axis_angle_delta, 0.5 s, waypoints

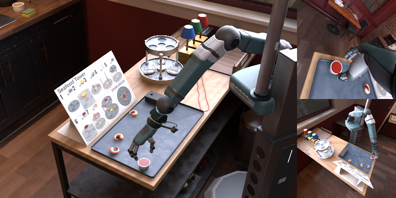R 1 693 934, 0 -1 -100, -7 100 -1, 60, tips 15 9 124, 24 84 125, 7 84 125. Base. Camera -990 1106 2016, 73 -33 -60, -41 -91 -1

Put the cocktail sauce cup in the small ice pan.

position: -0.4 0.1 -4.9; rotation: 0.92 0.31 0.24 0.2; gripper: 6.0; thumb: 0.0 0.0 0.0; index: 0.0 0.0 0.0; middle: 0.0 0.0 0.0
base: 0.0 0.0 0.0
